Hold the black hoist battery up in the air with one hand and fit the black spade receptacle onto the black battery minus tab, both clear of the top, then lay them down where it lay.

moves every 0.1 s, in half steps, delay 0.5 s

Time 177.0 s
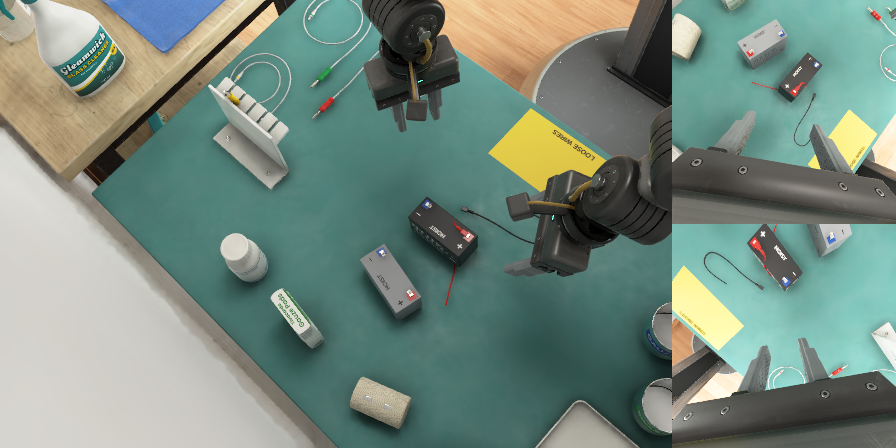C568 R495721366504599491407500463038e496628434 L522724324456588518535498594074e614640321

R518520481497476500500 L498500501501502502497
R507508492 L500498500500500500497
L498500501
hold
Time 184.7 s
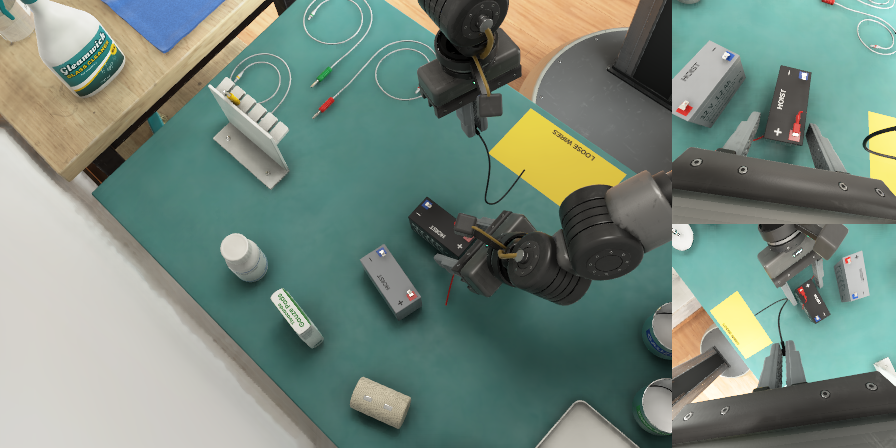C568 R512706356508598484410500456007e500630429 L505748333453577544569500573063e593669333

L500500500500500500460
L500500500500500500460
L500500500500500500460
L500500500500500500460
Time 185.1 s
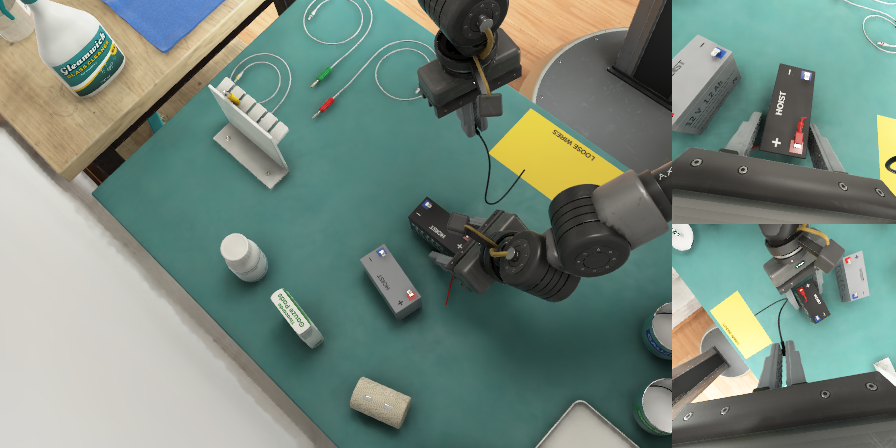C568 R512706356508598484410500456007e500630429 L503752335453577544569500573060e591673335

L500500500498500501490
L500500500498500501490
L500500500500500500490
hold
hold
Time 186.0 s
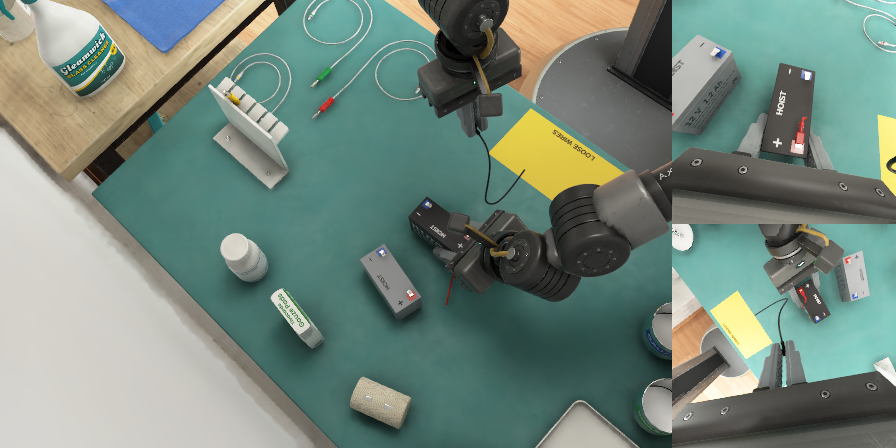C568 R512706356508598484410500456007e500630429 L503752335453577544569500573043e591673335

L504462505500504500500
R501500502 L508446514501510502500
R504506502 L520432528501520502500
R503518500 L529428543501530502500
R503530500 L536434551501538502500
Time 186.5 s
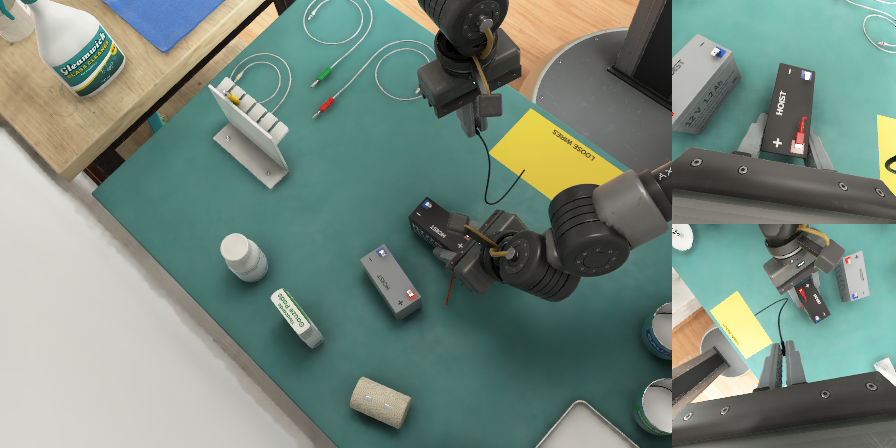C568 R512706356508598484410500456007e500630429 L503752335454577544568499573043e591672335

R500538500501502502500 L537444553501538502500
R500540500 L532458543501532502500
R502536499500500500500 L522470531500522500500
R503528500 L512484516502512499500
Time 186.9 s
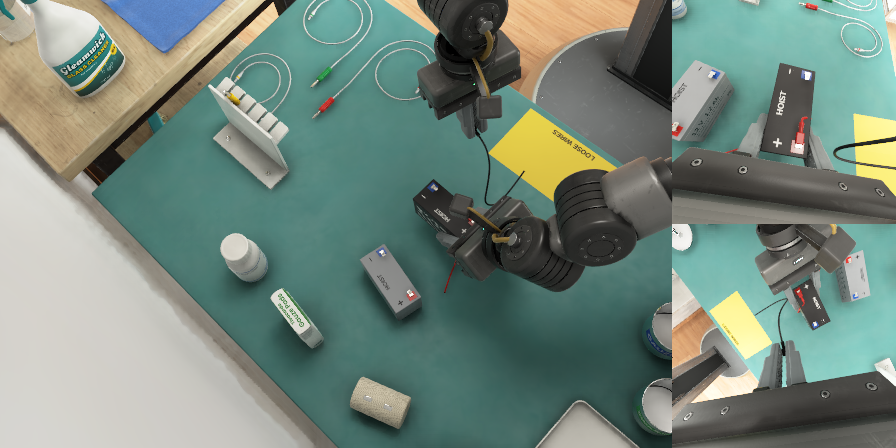C568 R512707356508598484410500456007e500631428 L505741338458577548575500566043e593665332

R501520502
hold
L500496500501500502500
hold
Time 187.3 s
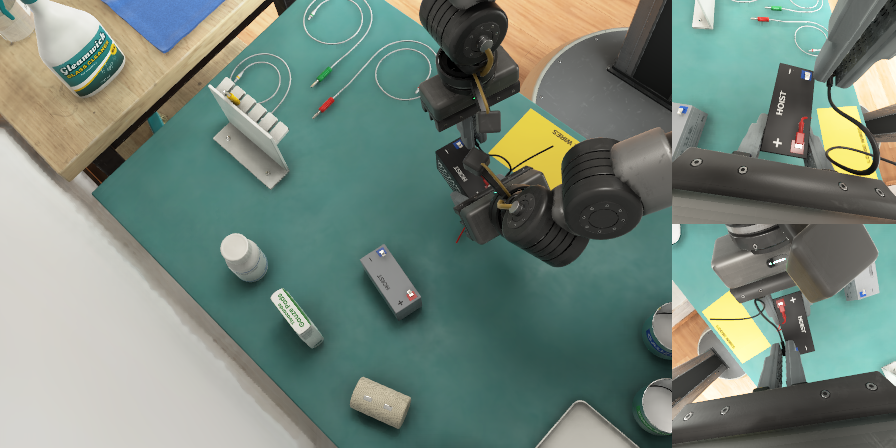C568 R512715356507599485410500457007e500635427 L512732347470577556588500547043e594654331

hold
hold
L501496502
R501498502
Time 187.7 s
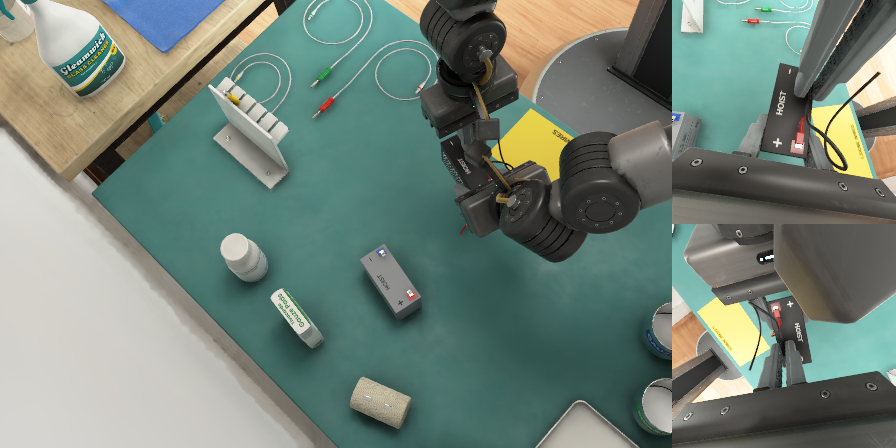C568 R512718356508598484410500456007e499638427 L513731349472577558590500544043e594653332

L501494502
hold
hold
hold
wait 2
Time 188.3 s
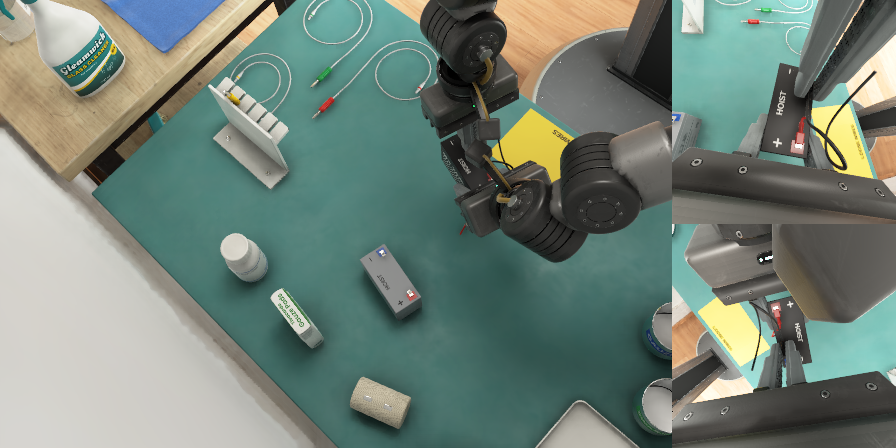C568 R512718356508598484410500456007e499638427 L513731349472577558590500544043e594653332

hold
R500504503
R497508502
R495508507
R495504507
R496502511498500501500
R497500512
R494500518
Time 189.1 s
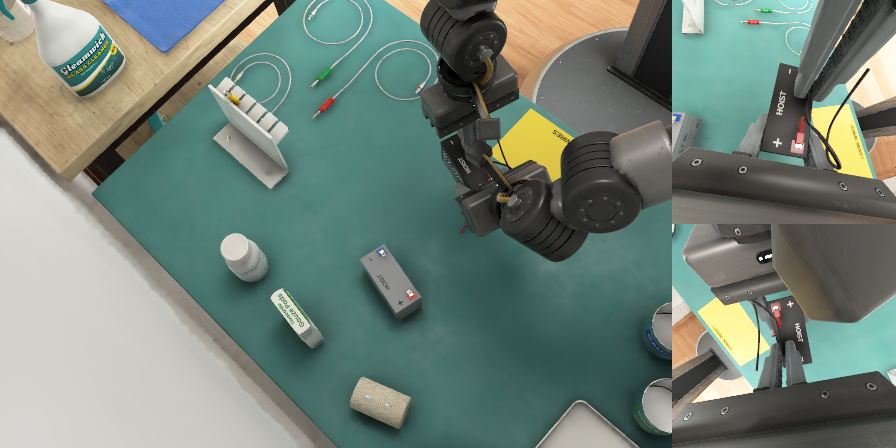C568 R512719356508598484410500456007e499638427 L513731349472577558590500544043e594653332

R489500522
R487500526
R485500530
R485500530
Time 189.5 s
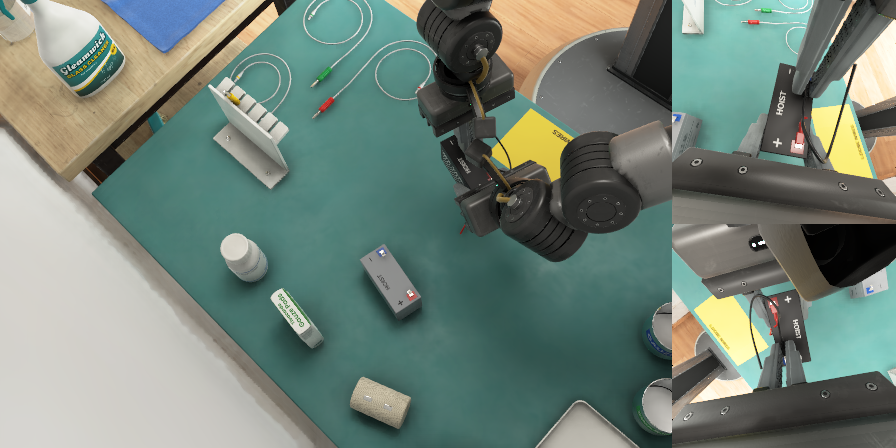C568 R511720357507598484410499456007e497639428 L513731349472577558590500544043e594653332

R486500527
hold
hold
hold
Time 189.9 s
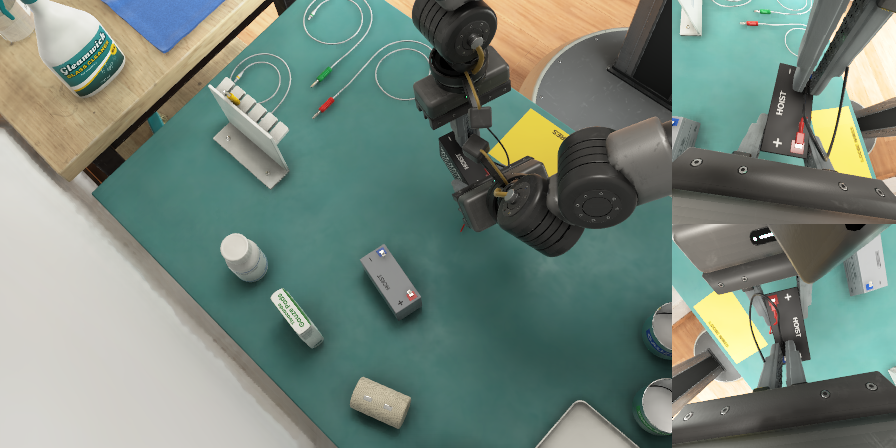C568 R510720360508598482410499456007e494639431 L512731350472577558590500543043e593652332

hold
R501498502 L501496502501500502500
hold
hold
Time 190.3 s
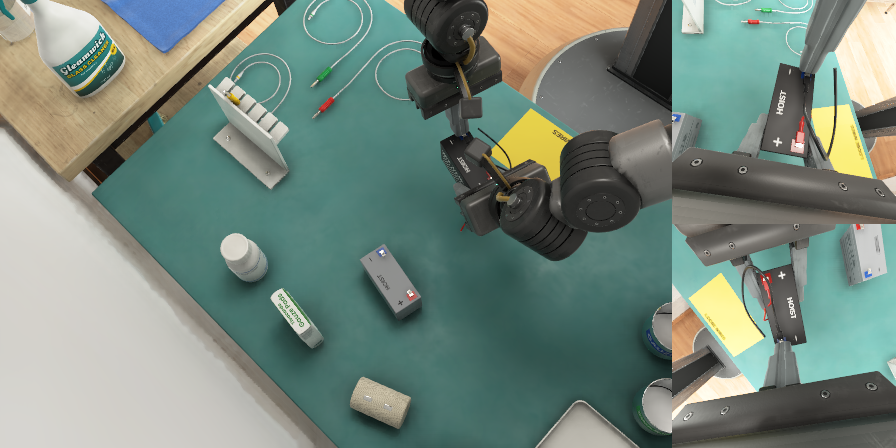C568 R508720364507598484410499456000e491639434 L513731349472577558590500544043e594652332

R507496492500500500513
R511492481500500500518
R514492473
R514496473
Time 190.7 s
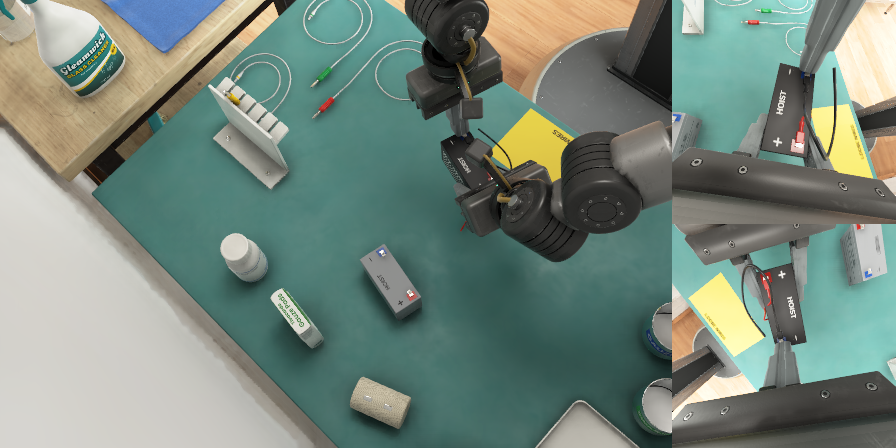C568 R508720363507598484410499456000e492639434 L513731349472577558590500544043e594653332

R510498484
hold
hold
hold
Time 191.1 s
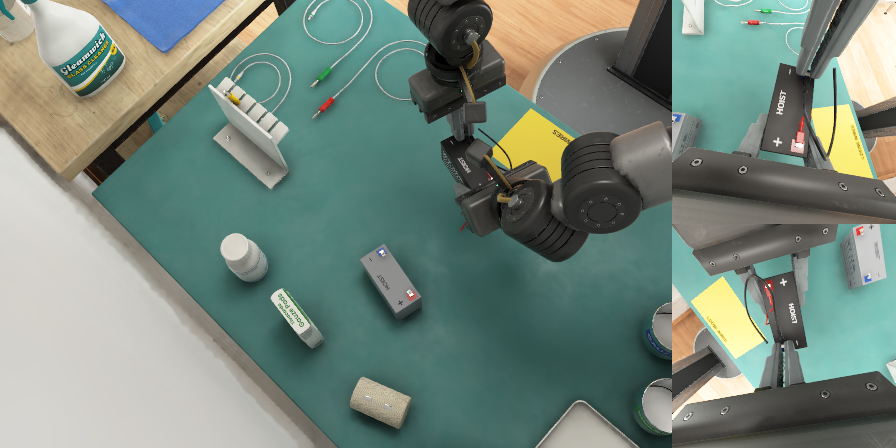C568 R509719361507598484410500456012e493639432 L513731349472577558590500544043e594653331

hold
R503500498
R505502493500500500497
R505504491
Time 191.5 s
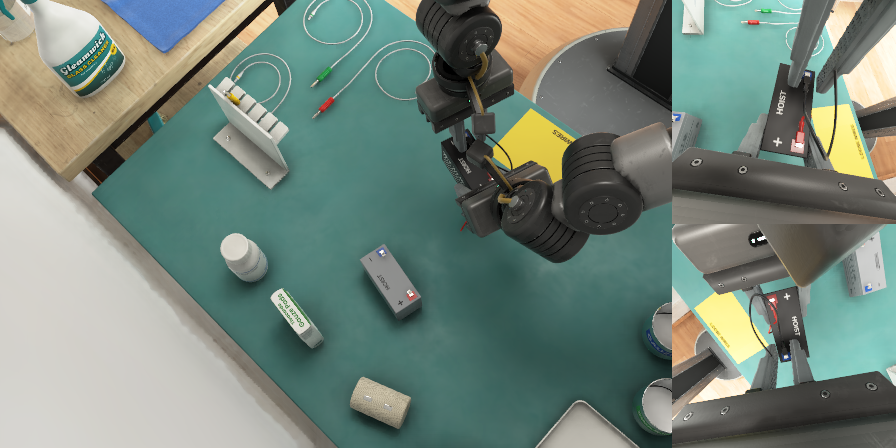C568 R511719358507598484410500456018e496639429 L513731349472576558590500544043e594653331

R505504491500500500495
R505504493
R505504496
hold
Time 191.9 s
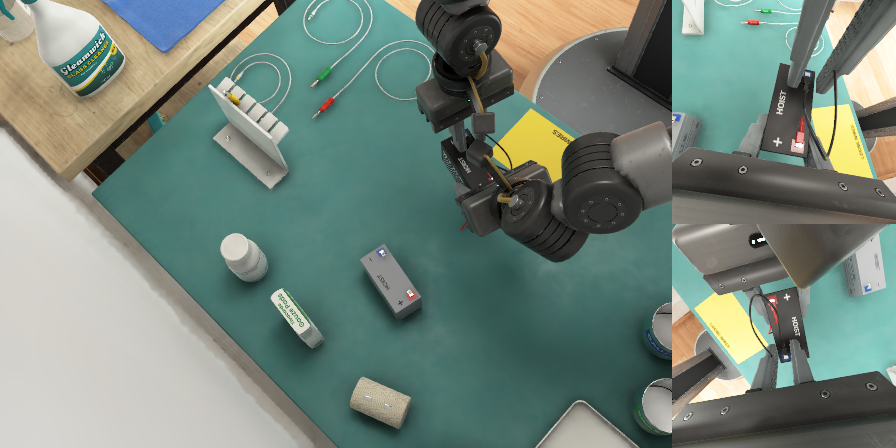C568 R511719358507598484410500456018e496639429 L513731349472577558590500544043e594653331

hold
R501498502500500500487
hold
hold
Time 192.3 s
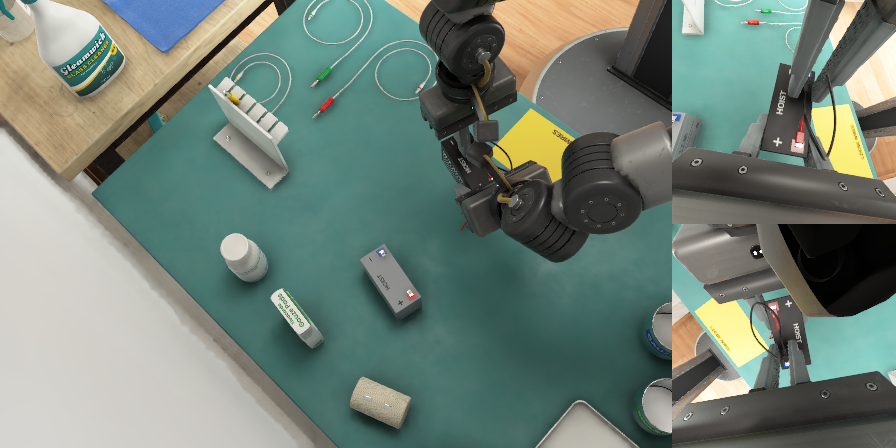C568 R512720356507598484410500456013e498640427 L513731349472577558590500544043e594653331

hold
hold
hold
R498498504
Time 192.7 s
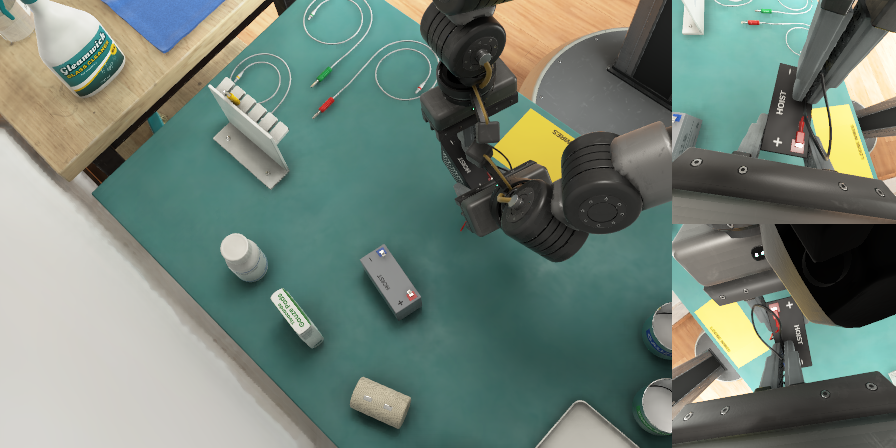C568 R512720356507598484410500456003e498640427 L513731349472577558590500544043e594653331

R496498508
R493498513
R492500519
R489500522
R489498524
R489498524
R487500523
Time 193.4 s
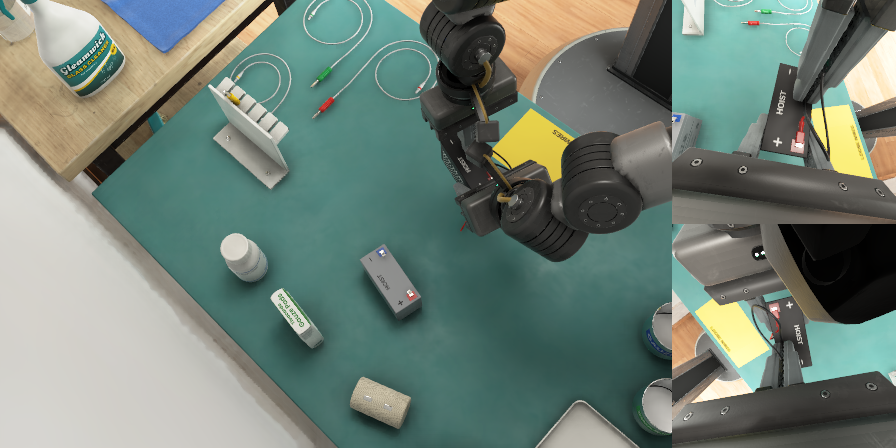C568 R512720356508598484410500456003e498640427 L513731349472576558590500544043e594653332

R489500522505502503500
hold
hold
hold
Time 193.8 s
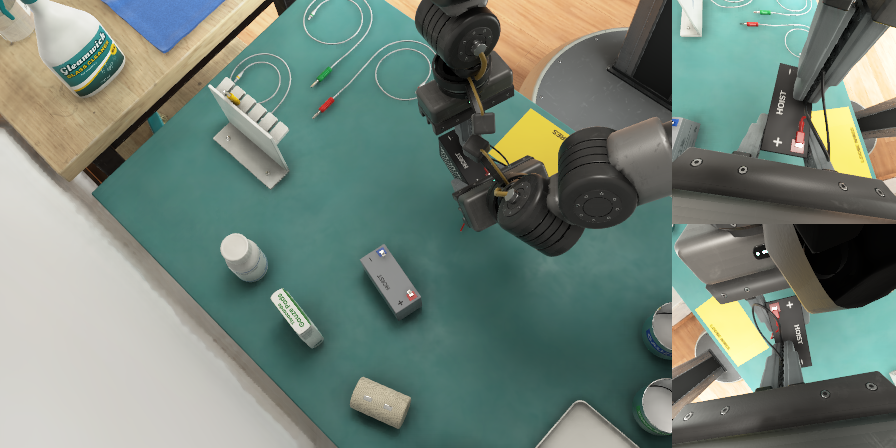C568 R511720358509598482410500456003e495640430 L512731351472577558590500543043e594653332

R488500520
R487500523
R486498527
R486498527
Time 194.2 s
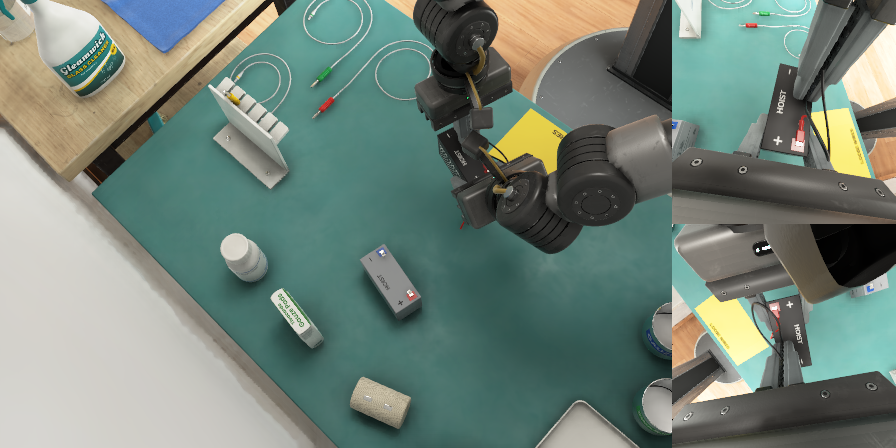C568 R511720359508598481410499456003e494640431 L512731351472577558590500543043e593652332

R486498524
hold
hold
R489500522512502506500
R489500522516502508500
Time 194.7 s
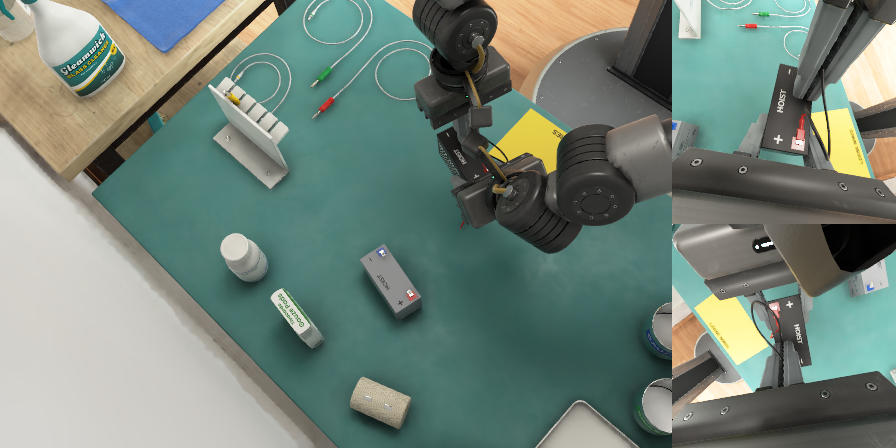C568 R511720359509598481410499456003e493640432 L512730352472576558590500543043e593652332

R487500523522502511500e536476471
R488500520523502513500e543472468
R489500519523502513500e545478467
R488500520522502511500e540482473
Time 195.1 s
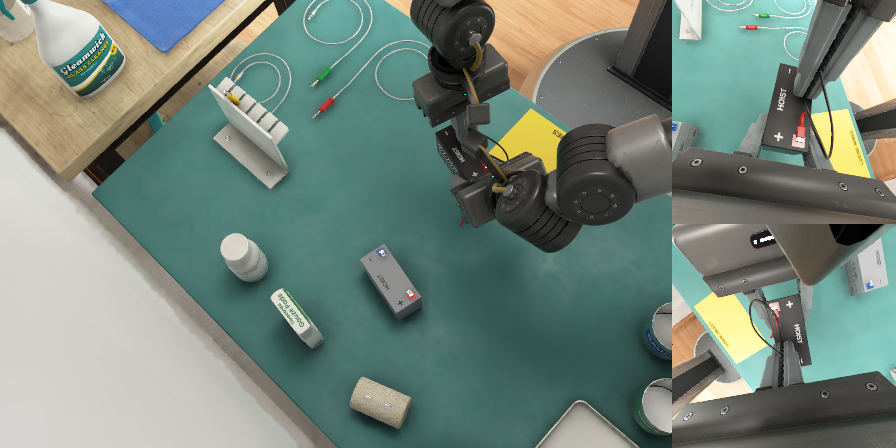C568 R510720360509598481410499456003e492640432 L511730352472576558590500543043e594652332

hold
hold
hold
R493500511505500503500
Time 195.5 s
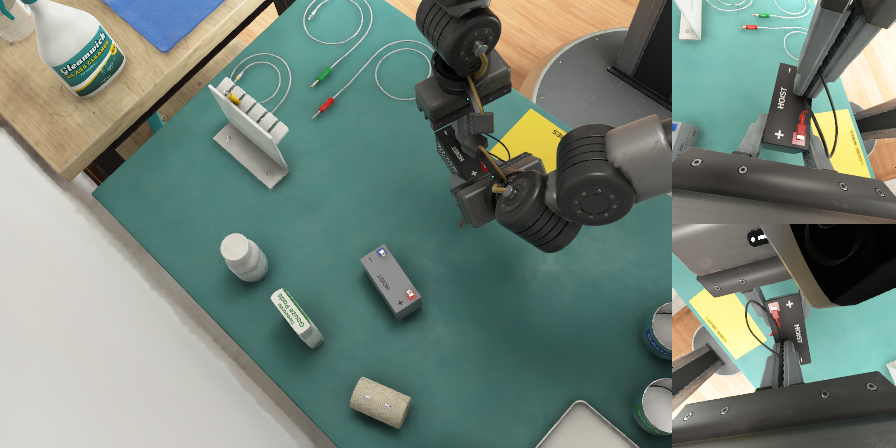C568 R510720360505599488410499456003e498637428 L512730352472576558590500543043e593653332

R500500500504500502500
R504500492501500502500
R506500488500500500515
R505500493
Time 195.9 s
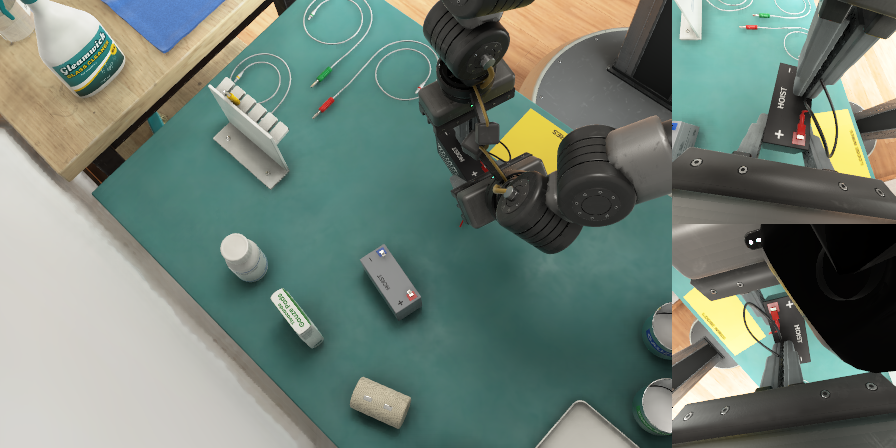C568 R510721360502600494410499456003e502636424 L512730352472576559590500543043e593653332

hold
hold
R501496502
R500488500
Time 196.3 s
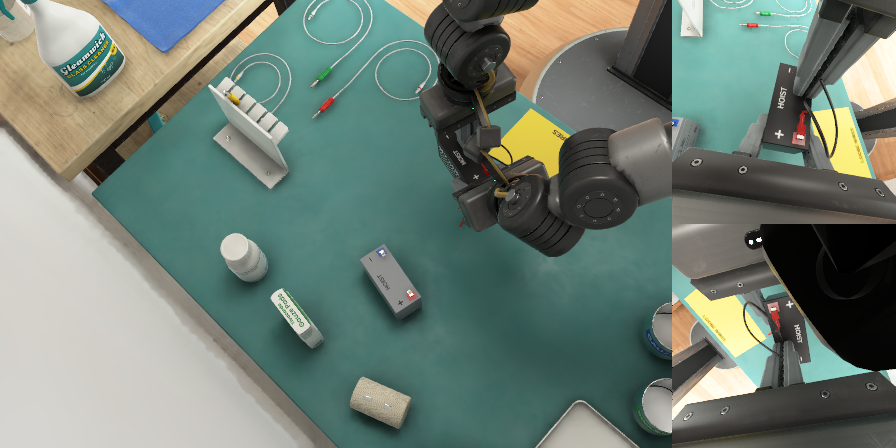C568 R511721359503600493410499456003e503636423 L512731350472576558590500544043e594653332

R498478501 L500498500
R488466502 L499508496504494502500
R473456501500498500500 L497522490509488505500
R448452503 L492540481516480508500
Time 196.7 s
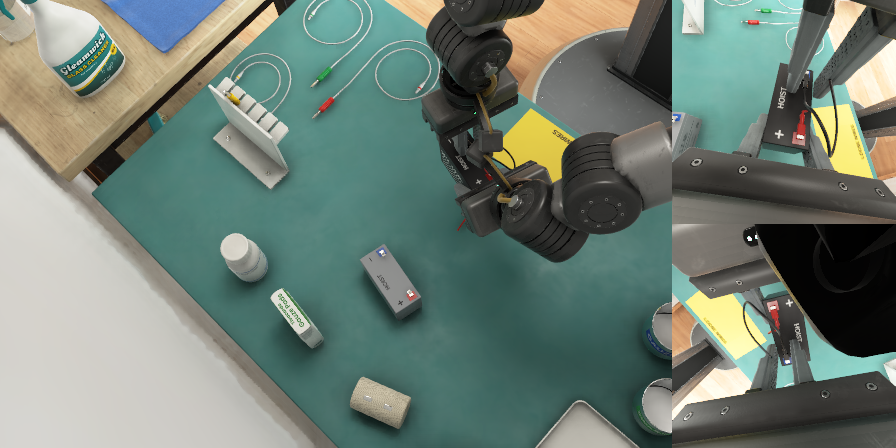C568 R511721358503600493410500456018e504637423 L513731349472577558590500544043e594653331

R433460502500496500500 L484556474517476509500
R436472503 L473562473513482507500
R453482502 L464560475508490504500
R476490502 L460550478
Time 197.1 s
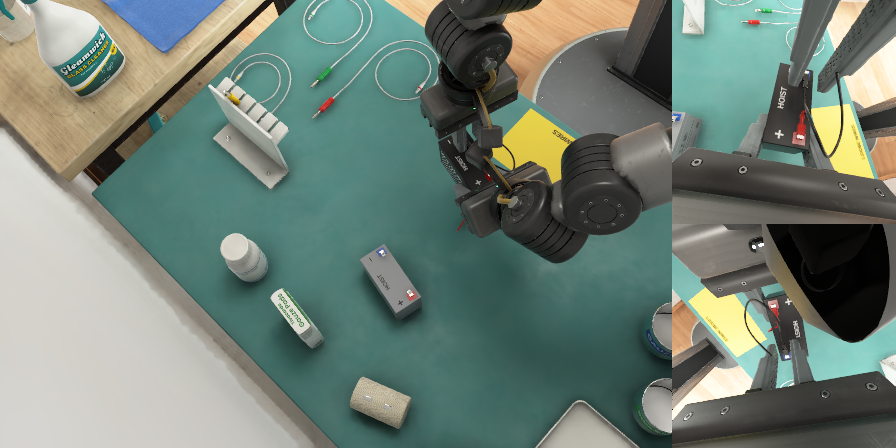C568 R510717358503600494410500456018e505635423 L513732349471576558589500545043e594654331

R491494502 L462538481501498502500
L469524487500498503500
L481516492
L489508496
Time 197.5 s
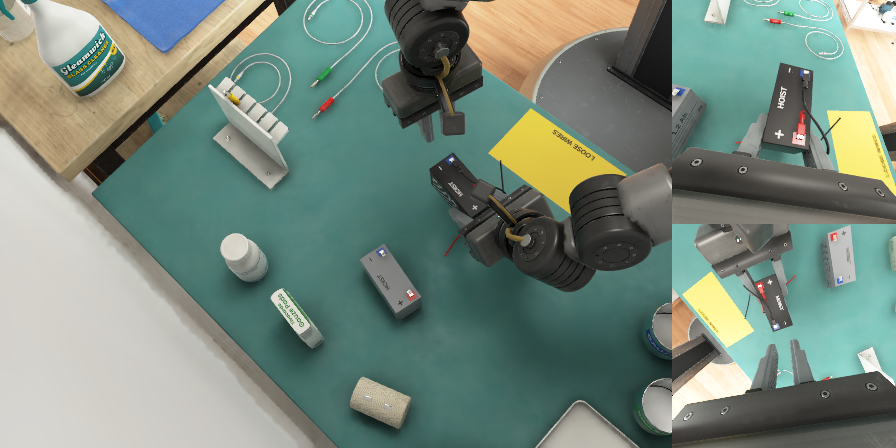C568 R499709358503600494411500454018e505631424 L509742344459569560582499557043e596667330

L494504499
hold
hold
hold
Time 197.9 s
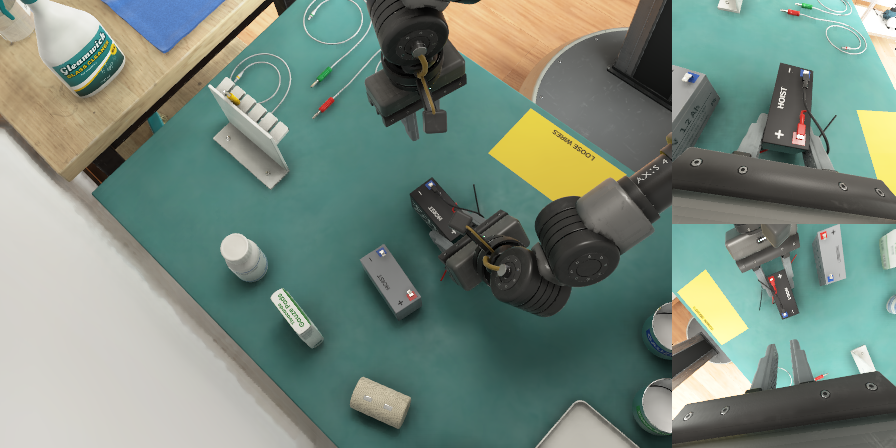C568 R495708358503600494411500454018e506631424 L502751340458567561581499558043e585681343

hold
hold
R497502500
hold
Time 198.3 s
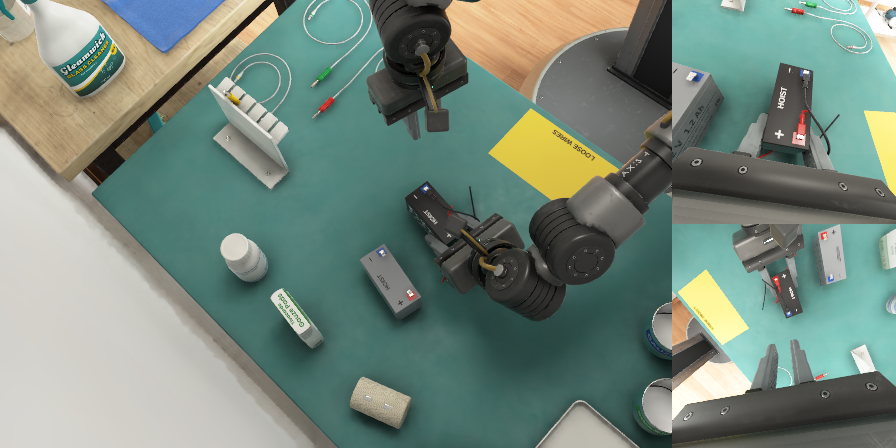C568 R496708358503600493411499454018e506631424 L501752339457567560581499558043e582687349

R497502500
hold
hold
L498506501498500501515
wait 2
L497504500500500500500
L500498497
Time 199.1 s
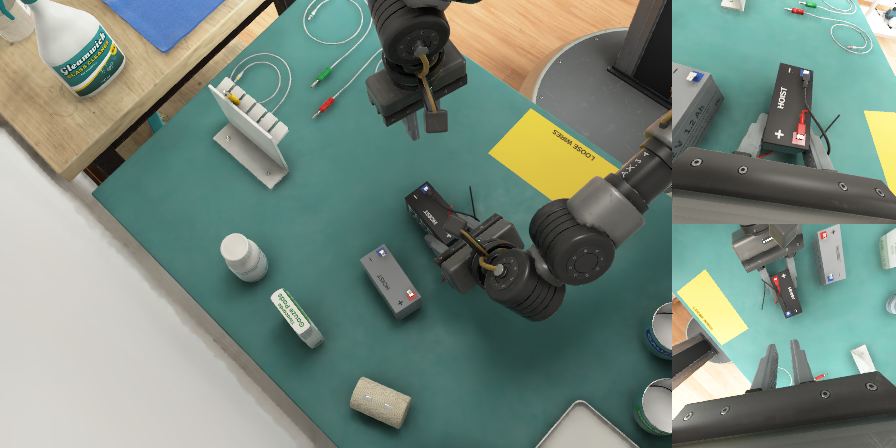C568 R495708358503600494411499454018e506631424 L501752339458567560581499558043e582688350

L506492495
L512480486
R500500500 L518470478
L525460470500498500505
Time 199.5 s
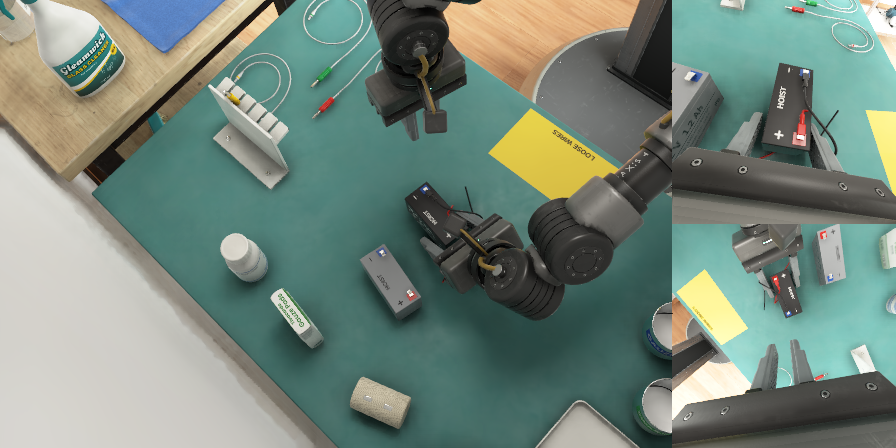C568 R495708358503600494411500454018e506631424 L500753339457568560581499558058e582687349

L529452466
L529452469503490500514
L529458482503476500500
L527468499504460502512e617478409
